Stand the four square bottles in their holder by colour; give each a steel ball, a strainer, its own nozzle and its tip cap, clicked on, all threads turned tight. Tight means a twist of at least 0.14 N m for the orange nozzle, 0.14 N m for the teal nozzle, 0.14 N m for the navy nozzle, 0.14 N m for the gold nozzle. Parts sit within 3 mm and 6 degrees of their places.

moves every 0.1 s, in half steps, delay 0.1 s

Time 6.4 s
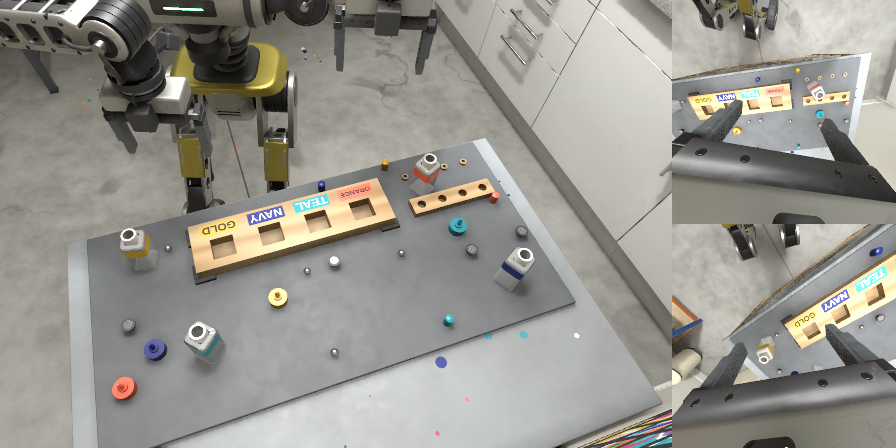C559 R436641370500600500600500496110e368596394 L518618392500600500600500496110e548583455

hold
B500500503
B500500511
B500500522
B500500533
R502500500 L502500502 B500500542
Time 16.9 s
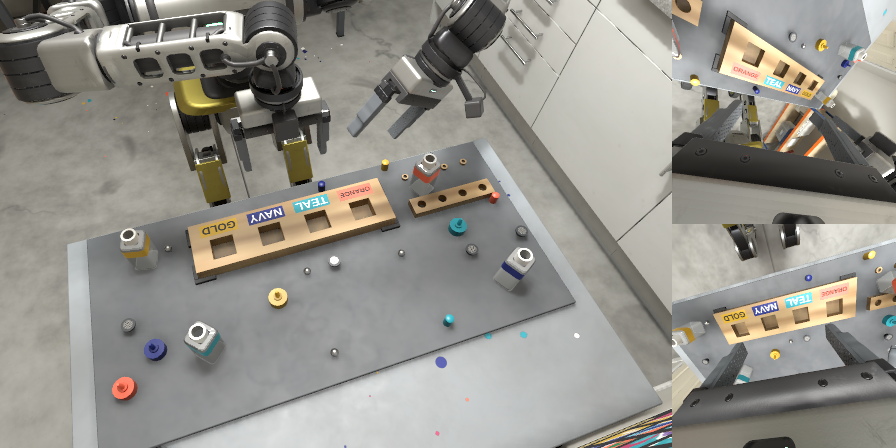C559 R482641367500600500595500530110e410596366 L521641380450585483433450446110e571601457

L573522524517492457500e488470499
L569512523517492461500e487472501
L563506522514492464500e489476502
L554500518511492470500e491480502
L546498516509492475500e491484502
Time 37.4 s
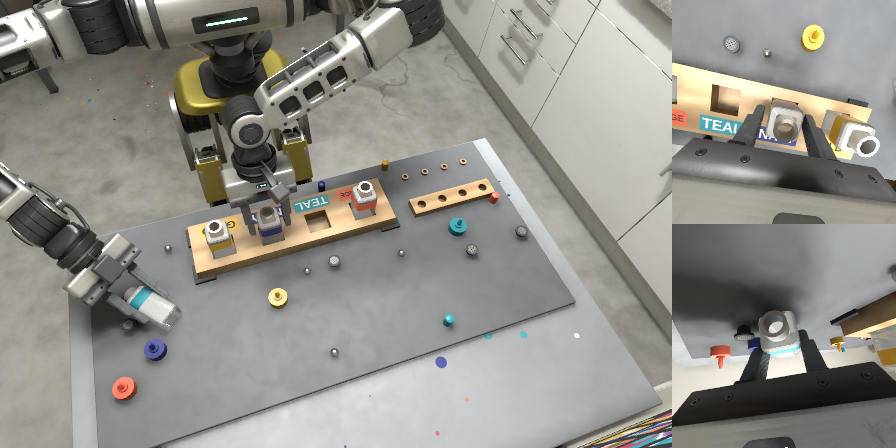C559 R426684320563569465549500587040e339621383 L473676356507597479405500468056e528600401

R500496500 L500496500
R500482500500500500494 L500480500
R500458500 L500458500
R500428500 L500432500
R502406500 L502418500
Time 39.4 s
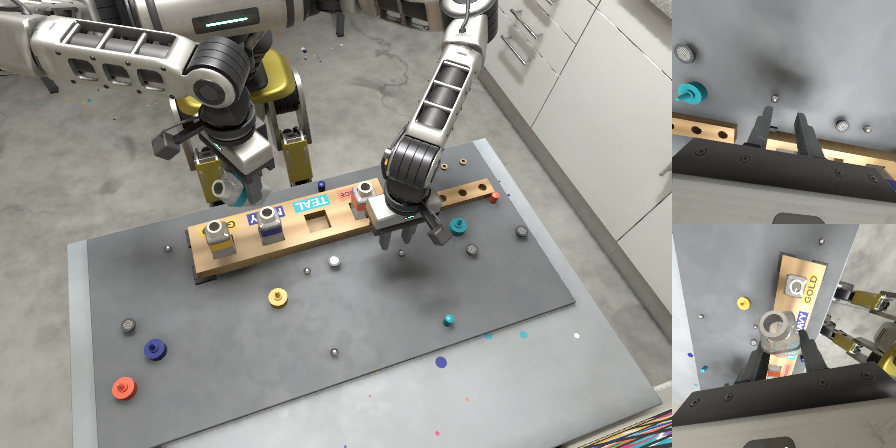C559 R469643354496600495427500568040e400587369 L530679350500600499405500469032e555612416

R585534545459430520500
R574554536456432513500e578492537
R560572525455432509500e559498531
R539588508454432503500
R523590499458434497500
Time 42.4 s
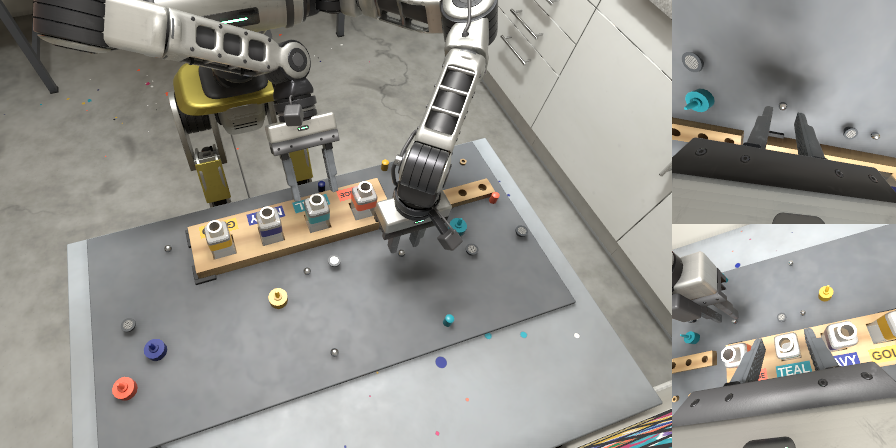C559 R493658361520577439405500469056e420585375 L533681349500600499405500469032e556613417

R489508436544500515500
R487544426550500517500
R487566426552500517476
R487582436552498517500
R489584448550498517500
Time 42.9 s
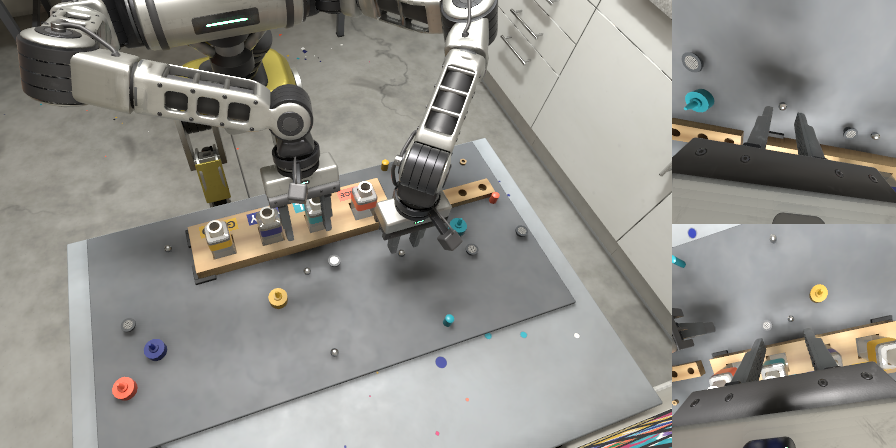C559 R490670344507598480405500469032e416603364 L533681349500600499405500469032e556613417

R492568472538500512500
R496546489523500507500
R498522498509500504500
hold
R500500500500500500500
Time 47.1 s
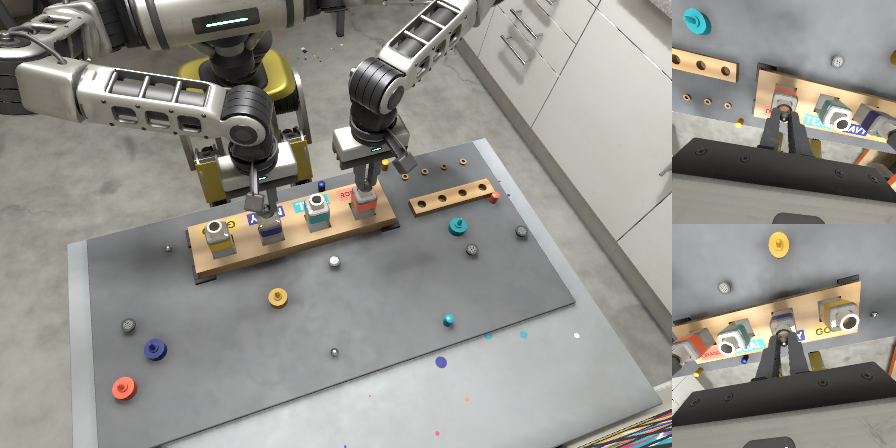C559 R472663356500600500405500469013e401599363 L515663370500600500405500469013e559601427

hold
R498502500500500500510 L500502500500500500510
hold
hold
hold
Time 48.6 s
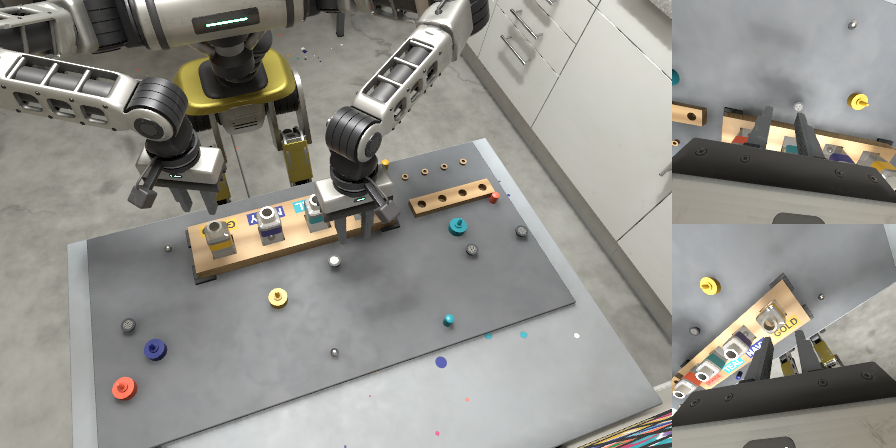C559 R441659353501600500402501522032e370596369 L509670341506598483405500468032e545605410

R412558489500552502500 L478530401481500494500
R432576492500550502500 L480530402481500494500
R452584496502550500500 L480530402481500494500
R474568498500540500500 L482528404481500494500
R490546498500526500500 L482526412481500494500
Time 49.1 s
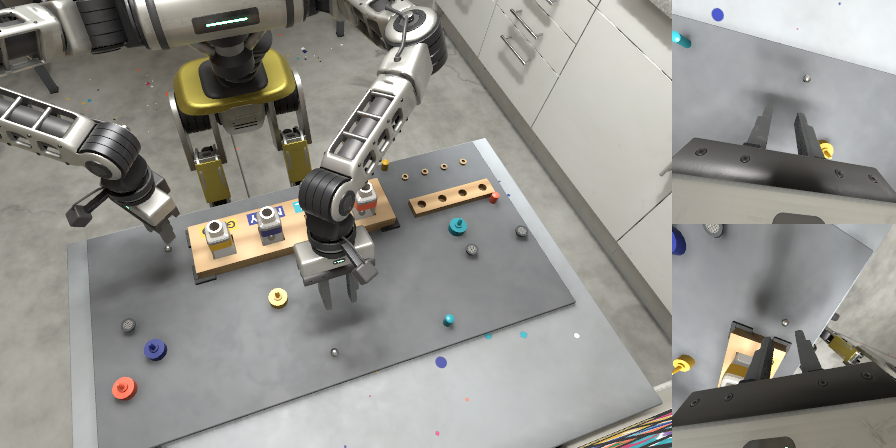C559 R424678351500600500422500562032e357604371 L503677315511594468405500468032e528614397

R500522500500512500500 L486520434485500495500
L493512458489500496500
R500500500 L498504479
L499502494
hold
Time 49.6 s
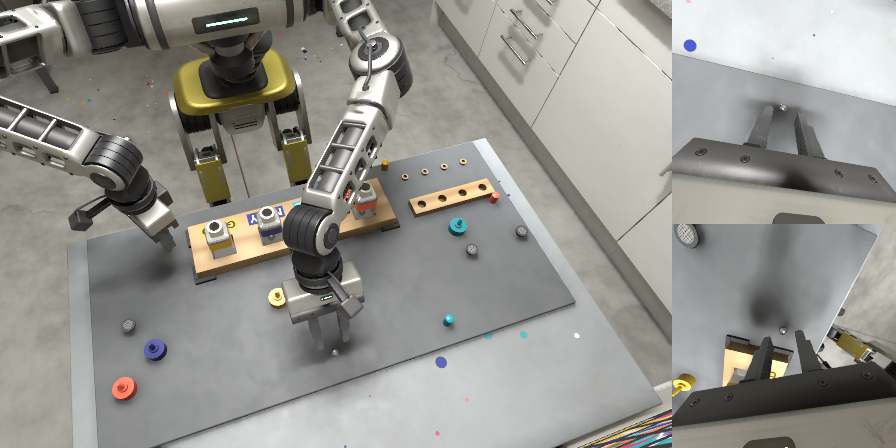C559 R424681351500600500425500566032e358606371 L501680305514591460405500468032e519620393

L500500500
R500502500 L502502498
R500512500 L503512495
R500526500 L502524490
R500534500e509502494 L505530487
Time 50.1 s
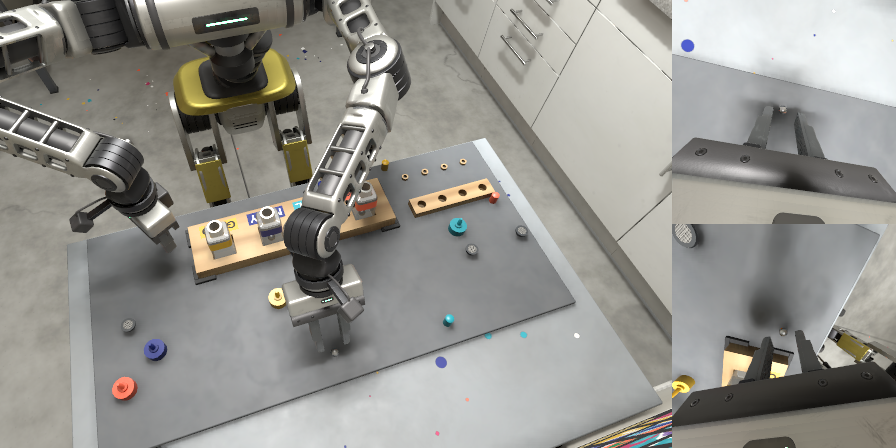C559 R424683351500600500425500566032e358607370 L501683304514591460405500469032e518622393

R500532500e509502494 L505530487
R500522500e505508495 L504522491
R500516500 L501514494
L501506496
R500502500500500502478 L500502498500500502478
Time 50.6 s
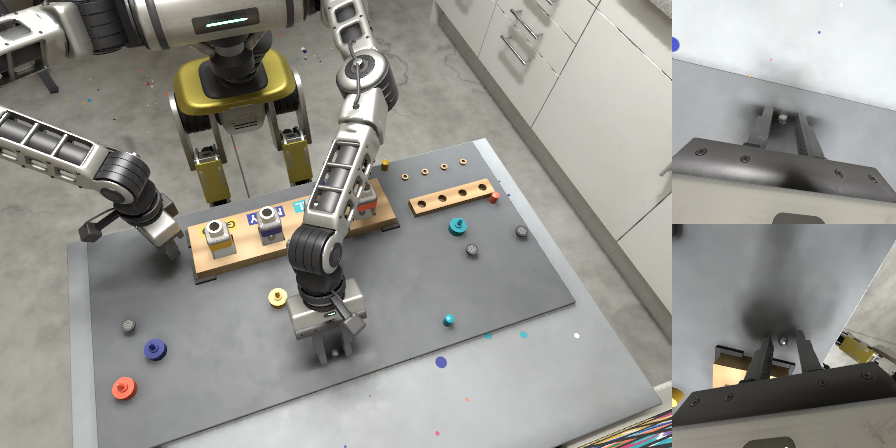C559 R424689351500600500425500566032e359608369 L502688301514591460405500469032e514626392

hold
hold
hold
R500496500 L500498502
R500480500500500500497 L500486502500500500497
R502458500500498500505 L499470506500500500497
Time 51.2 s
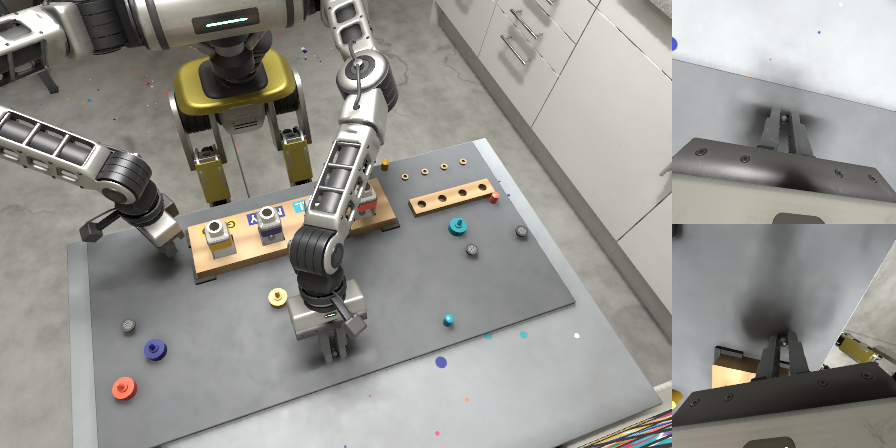C559 R424688351500600500425499566013e359607369 L502688302513591460405500468013e515625392

R512428501500488498500 L494456527500500500505
R525406499500474500500 L493446554e562430524
R550404496500444500500 L491446578
R573416495500414500500 L489450592
R590434493500398500500 L488456596
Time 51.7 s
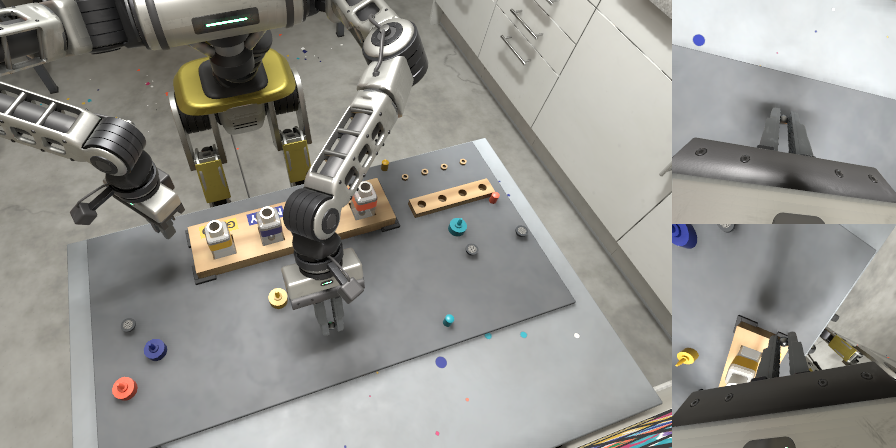C559 R430669351500600500412500548013e362601370 L500676312513590459405500469013e526613397

R593450493500398500500e585480477 L487458598
R575468496500418500500 L487462599
R550480496500444498500 L487462599
R523492497500472498500 L485462599
L485464599e525456546
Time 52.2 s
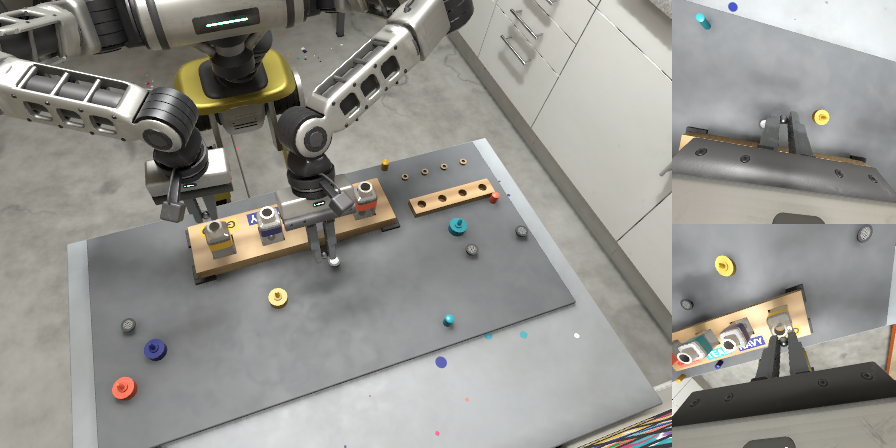C559 R451657349500600501405500470013e381597365 L497664341513590459405499469013e542596411

R500500500 L485468597
L487470591
L491478570
L494486546
L495494522
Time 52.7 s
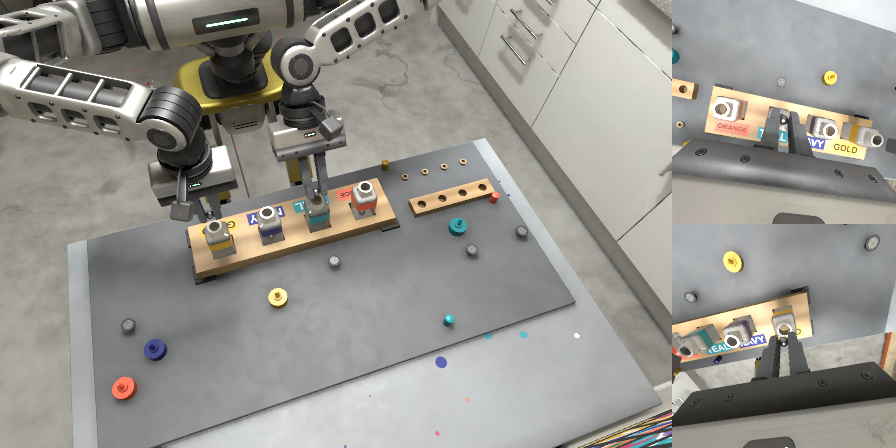C559 R451657349500600500405500469013e381597365 L494657363513590459405500469013e547588421

hold
hold
hold
R500512500 L503506495
R500522500 L506512489
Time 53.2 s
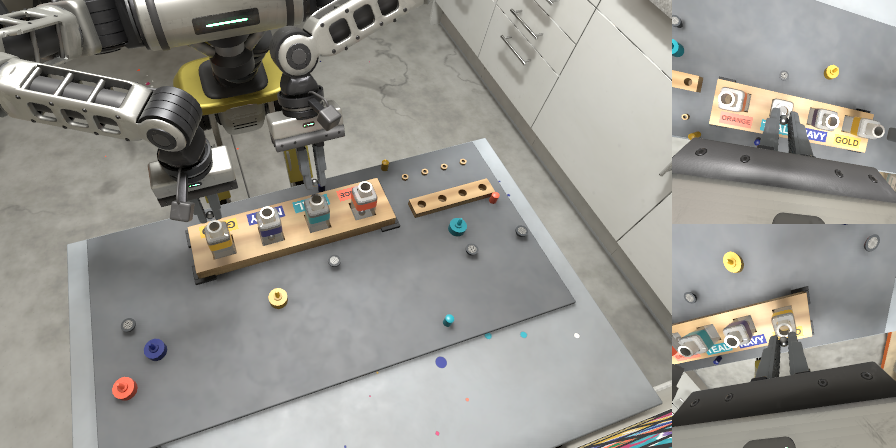C559 R451658349500600500405500469013e381597365 L494657364513591460405500468013e547588421

R498528500 L505518487
R498528500 L504520489
R500522500 L503522495
R500512500 L500520498
R500506500 L500514500
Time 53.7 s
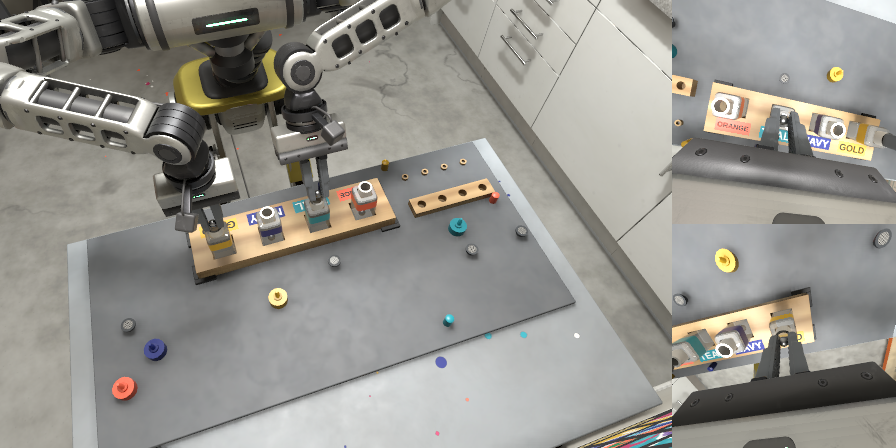C559 R451664349500600500405500469013e381600364 L495662362513591460405500468013e547591419

R500502500500500500510 L500510500
L500506500
hold
hold
R498498498 L500500500500500500510
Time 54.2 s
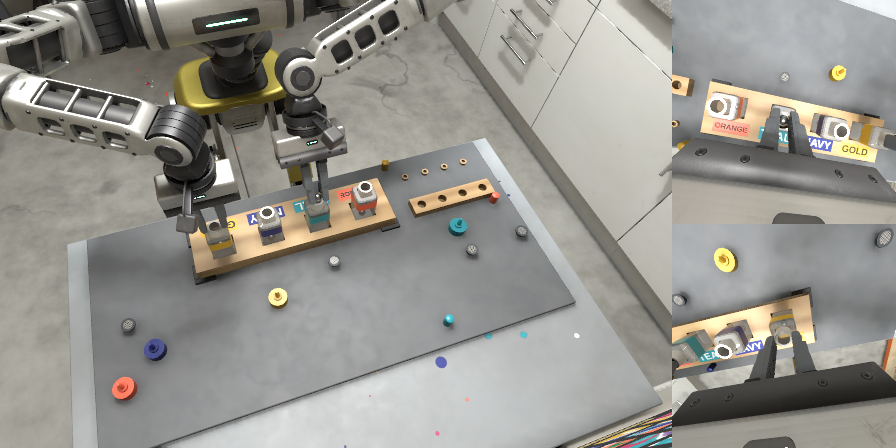C559 R451664349500600500405500469023e381600364 L495663362513591460405500468013e547592418

R495494495
R485490484
R463496461 L501494494502500500500
R441508440500500500519 L505492485508500502500
R428522427 L514510462519500506500
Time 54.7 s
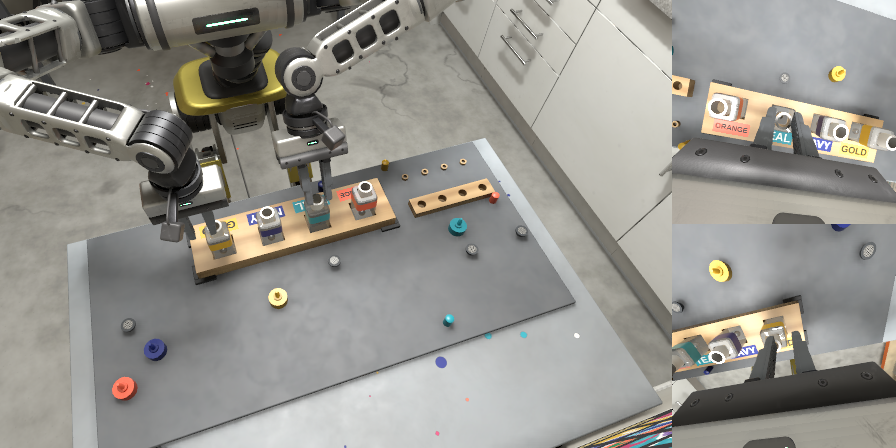C559 R445663343500600500405500469023e378601364 L495662361513591461405500468023e547592418

R423528422e458522505 L525536442532500511519
R423532420e466520505 L529556431542500513500
R425534422 L526564434542500513500
R426538427 L517558457534500511500
R433540432 L509542477523500509500
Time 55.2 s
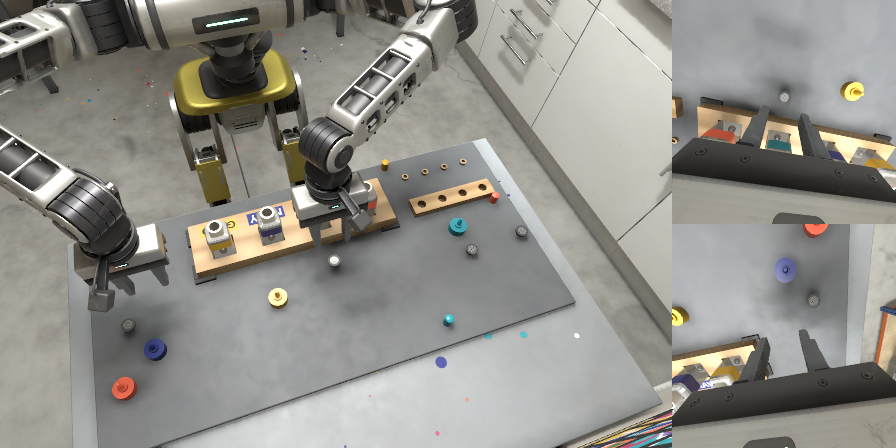C559 R423672321500600501405500469042e367609365 L501676345502600495405500468042e541607406

R451536451498500500500 L504520493509500504500
R471530471 L502506498502500500500
R488516489
hold
hold
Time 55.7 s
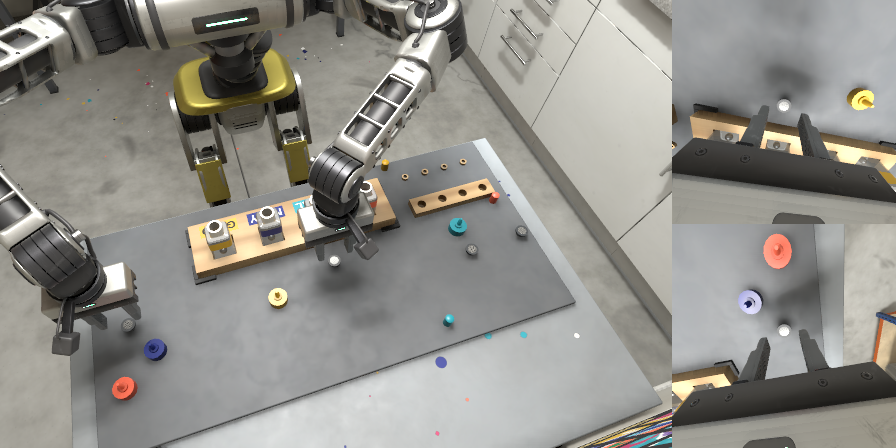C559 R416678314500600500405500468042e366613365 L502678345500600500405500468042e540609404

R500500500
hold
R500508500 L500506498
R502520502 L500520498
R500530502 L500532500
R500534500 L500536500
R500528500 L500528500
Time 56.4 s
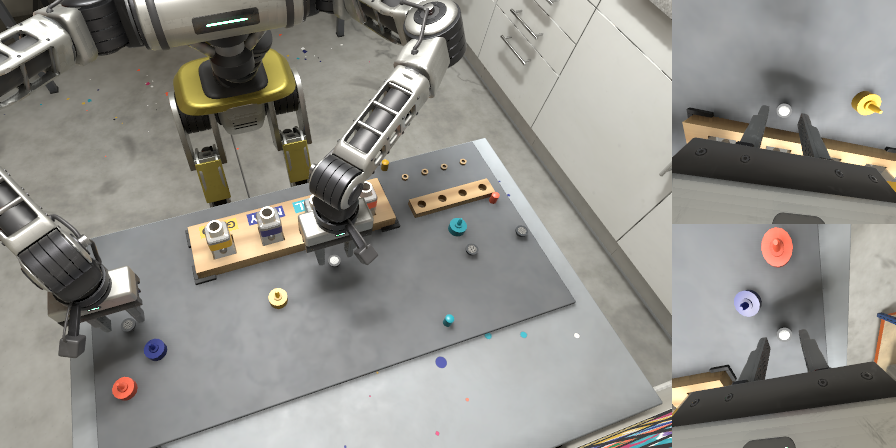C559 R415684314500600500405500469042e366615364 L502684344500600500405500468042e540612403

R500520500 L500520500
R500510500 L500510500
L500504498
R500502500
L500500500
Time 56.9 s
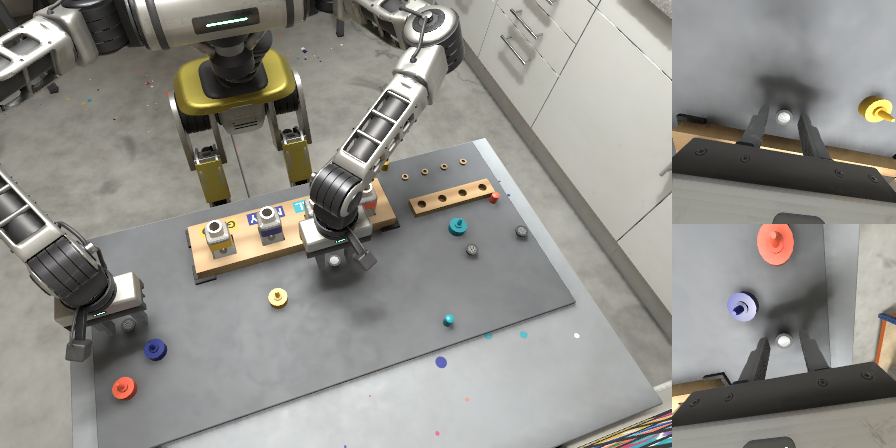C559 R416687314500600500405500469042e366616364 L502687344500600500405500468042e540614403

R500500500500500500478 L500500502500500500478
hold
hold
hold
R500498500 L500496498
R500484502500500500496 L500480500500500500496
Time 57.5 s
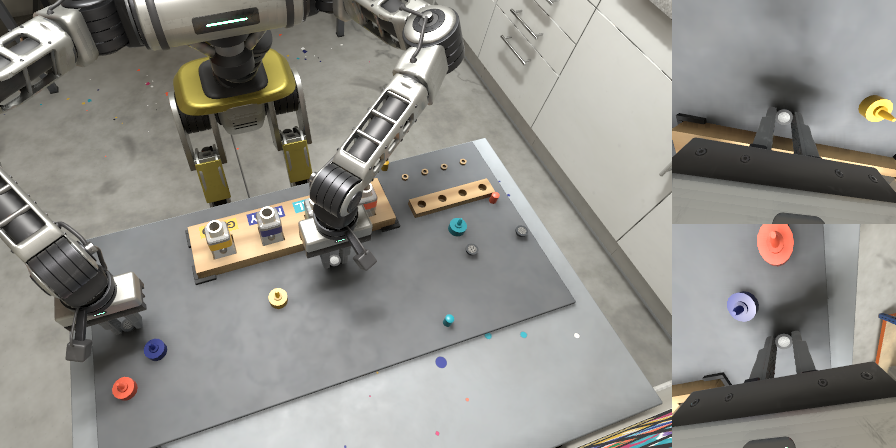C559 R416687314500600500405500469023e366616364 L502687344500600500405500468023e540614403

R503466505 L500460500
R517444516 L499430504
R533430529 L496406509e501448516
R547430547 L491398525e503440523
R557438559e513460505 L483404541
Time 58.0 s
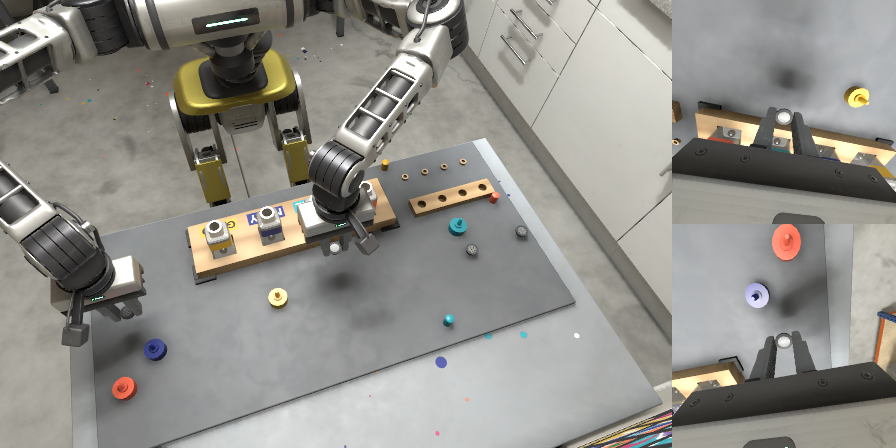C559 R420674318500600500405500469023e366610365 L501670346500600499405500468023e540603407

R564448565e520464502 L474428562
R567454568e524468501 L470452575
R569460568e531470498 L474478564
R569466570e537470498 L483494543
R567470568 L491502523
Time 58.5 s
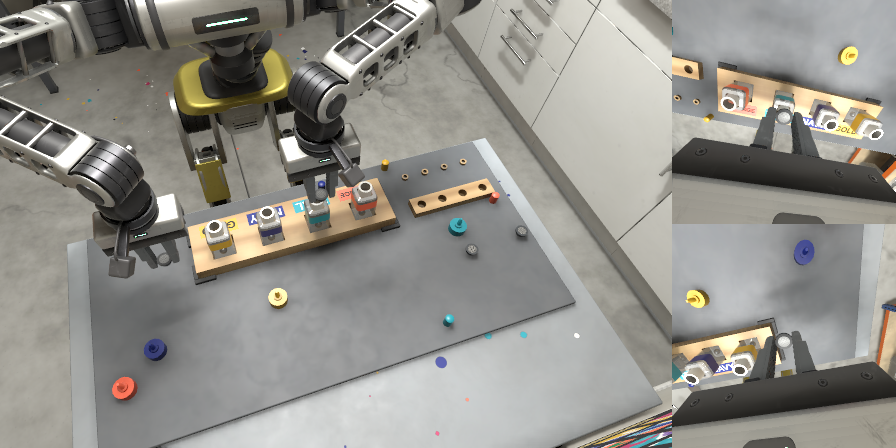C559 R438661336500600499405500469023e373600365 L495656362500600499405500468023e545594414

R564474563
R549482547
R530490531
R513494515
R505498505
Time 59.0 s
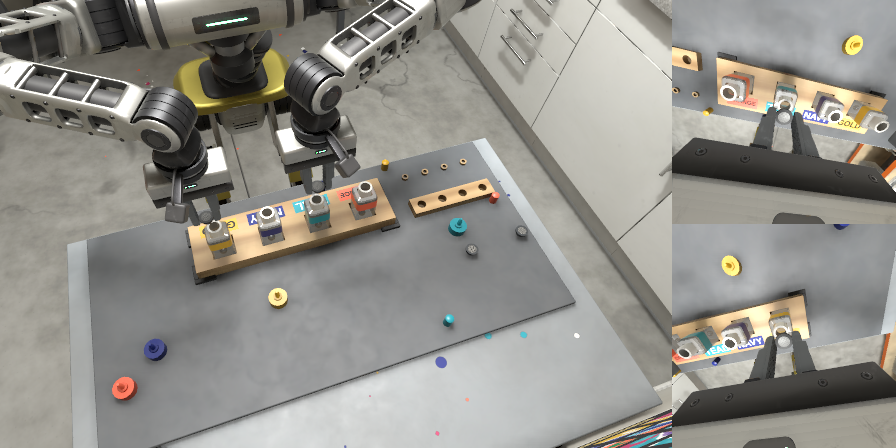C559 R451656349500600500405500469023e380596365 L494656363500600500405500468023e545594414

hold
hold
R500514498 L498512500
R500526498 L498526500
R500534500 L498534500
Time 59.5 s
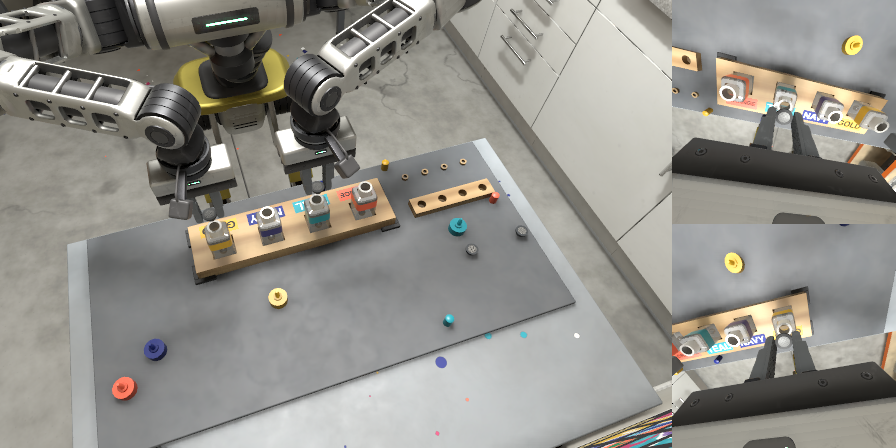C559 R451658349500600500405500469023e381598365 L494658363500600500405500468023e545595414

R500534500 L500534500
R500526500 L500526500
R500516500 L500514500
L500506500
R500502500500500500511 L500502500500500500511
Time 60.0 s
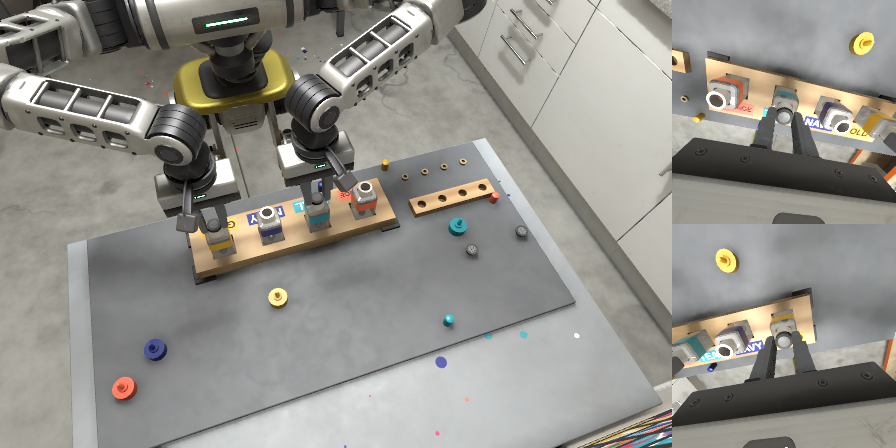C559 R451664349500600500405500469023e381600364 L494664363500600500405500468023e545598413

hold
L500500500
hold
hold
hold
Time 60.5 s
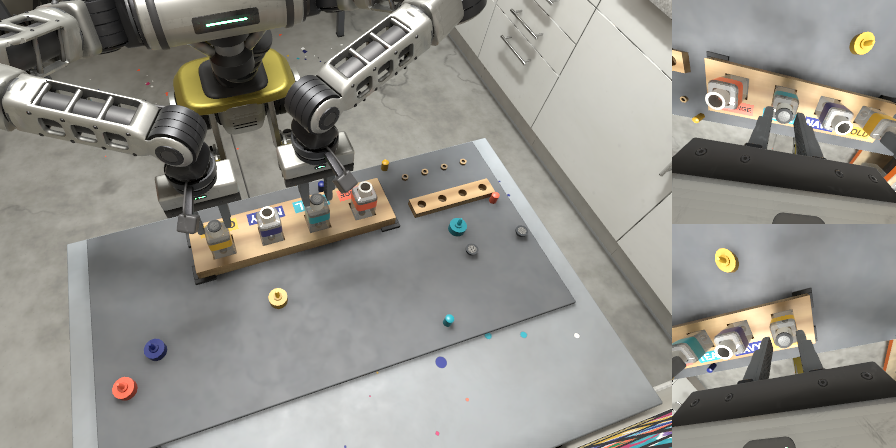C559 R451664349500600500405500469034e381600363 L494664363500600500405500468034e545598413

R500498500 L500498500
R500488498 L504488501
R503480497 L512478501
R517482487 L541474501
R532494474 L572480499500500500518
R550514458 L596492500
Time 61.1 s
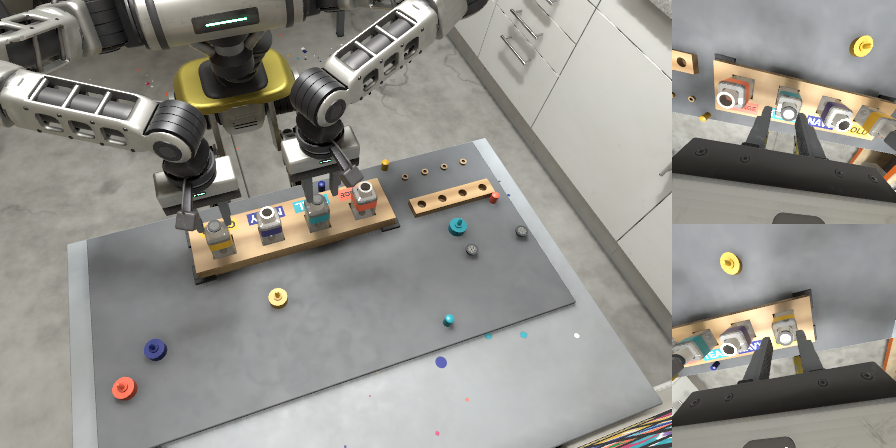C559 R453661347500600500405500468034e385599363 L500660363500600500405500468034e550597417

R560532447500500500518 L606502502
R565542444 L608510501
R565548444 L608516501e538518543
R560550447 L608522501e532518540
R553546452 L606524500
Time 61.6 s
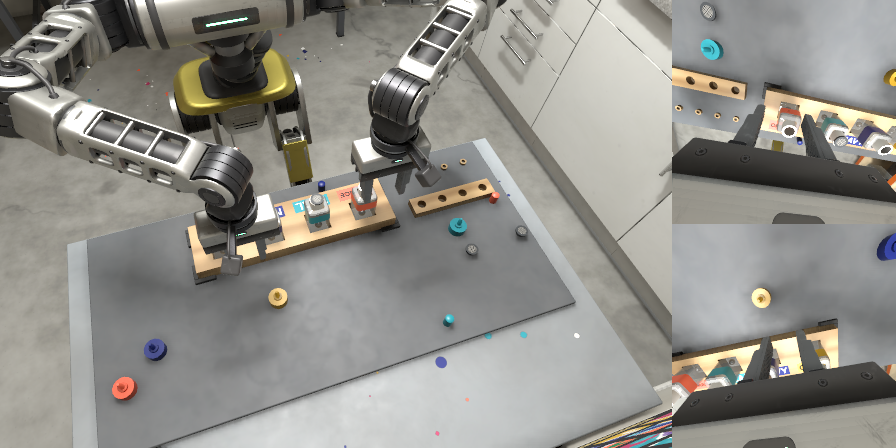C559 R468669335500600501405500469034e401606360 L525661363500600500405500468052e560601427

R541536464 L604530502
R525524477 L604534502
R511512488 L596542502
R503502497 L585546502
R500500500 L559544500
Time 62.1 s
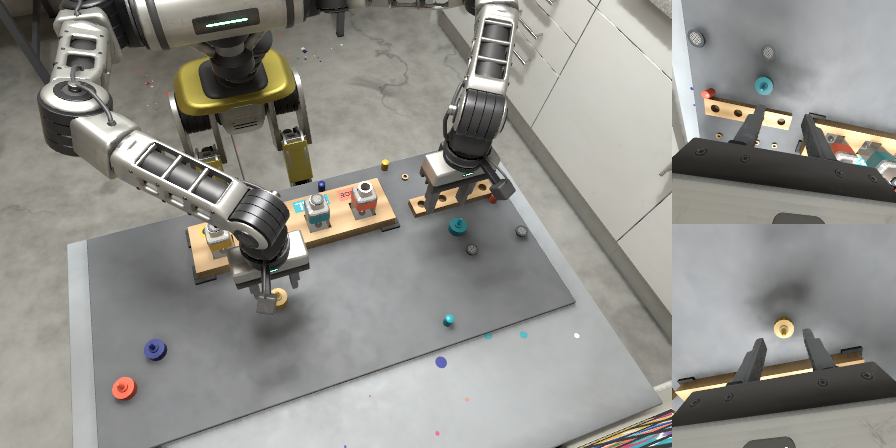C559 R477677326500600500405500469052e414614361 L555671364500600500405500468052e567610435

L531534500
L508520500
L502506498
hold
hold
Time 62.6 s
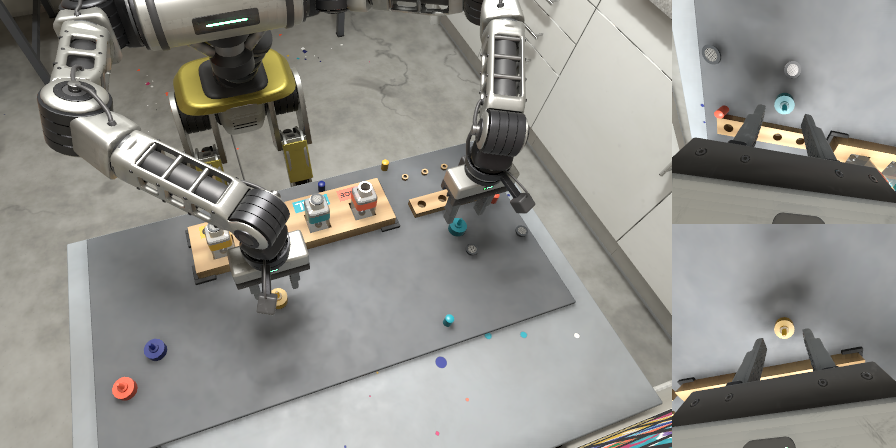C559 R477677327500600500405500469052e414614361 L562677364500600500405500468052e568613435

R500518498 L498516498
R500536498 L498534498
R500546500 L500546498
R500542500 L502544498e499510494
R500532500 L500532500
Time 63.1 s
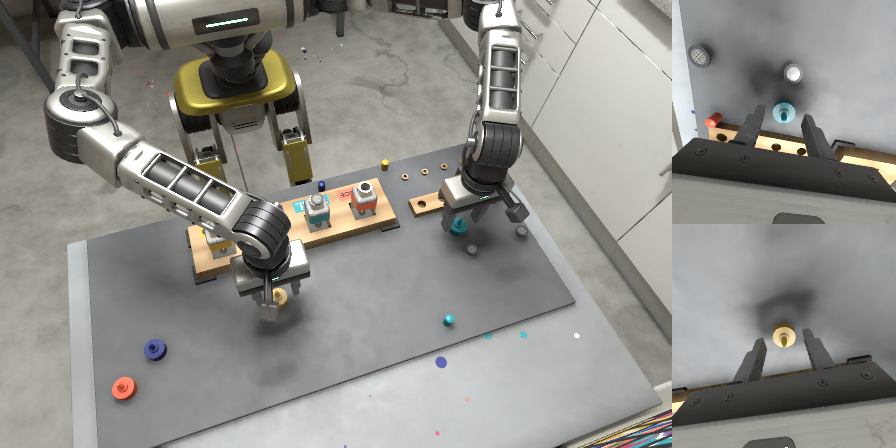C559 R477685326500600500405500469052e415617360 L562685363500600500405500468052e568615434

R498520500 L500520500
R500510500
R500504500500500500473 L500504500500500500473
hold
hold
